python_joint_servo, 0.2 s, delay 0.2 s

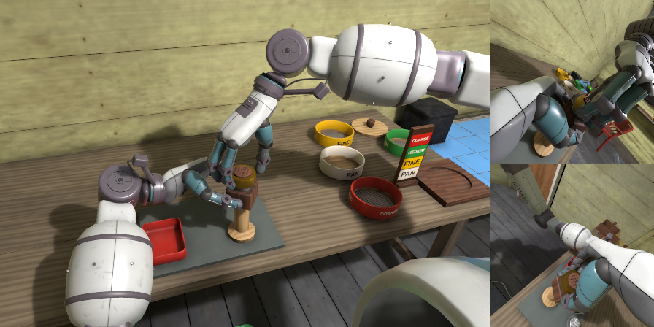R joints 122 2 -87 79 117 -68 -51, 622 308 194, 1 -1 -100, -54 84 -2, 59, tips 21 18 154, 30 98 155, 6 98 155. L joints 40 36 14 99 108 -83 18, 626 317 138, -31 -91 -26, -95 32 1, 52, tips 21 -22 153, 29 -94 154, 6 -94 155. Torso joints 373. Base. Camera 50 324 622, 82 -3 -58, -2 -100 1
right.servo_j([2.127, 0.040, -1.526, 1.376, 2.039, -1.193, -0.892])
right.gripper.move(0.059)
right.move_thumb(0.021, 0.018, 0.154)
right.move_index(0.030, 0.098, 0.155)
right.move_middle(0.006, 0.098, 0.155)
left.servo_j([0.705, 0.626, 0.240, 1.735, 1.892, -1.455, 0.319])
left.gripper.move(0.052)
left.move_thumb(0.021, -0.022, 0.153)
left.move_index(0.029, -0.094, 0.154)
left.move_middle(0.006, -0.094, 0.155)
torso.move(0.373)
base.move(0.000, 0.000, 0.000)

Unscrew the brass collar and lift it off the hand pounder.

right.servo_j([2.286, 0.132, -1.706, 1.627, 1.758, -0.805, -0.066])
right.gripper.move(0.063)
right.move_thumb(0.021, 0.016, 0.154)
right.move_index(0.030, 0.100, 0.155)
right.move_middle(0.006, 0.100, 0.155)
left.servo_j([0.707, 0.627, 0.241, 1.737, 1.894, -1.455, 0.320])
left.gripper.move(0.037)
left.move_thumb(0.022, -0.054, 0.145)
left.move_index(0.030, -0.073, 0.150)
left.move_middle(0.006, -0.081, 0.151)
torso.move(0.371)
